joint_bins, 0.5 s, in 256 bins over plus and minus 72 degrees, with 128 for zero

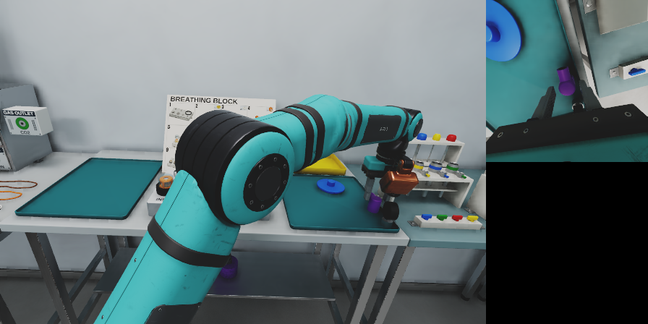R joints 68 31 67 0 82 136, 401 -828 54, 0 0 -100, -40 -92 0, 46. Camera -76 -241 436, 86 -29 -41, -30 -95 4

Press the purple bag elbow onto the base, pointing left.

128 128 130 128 126 128 107
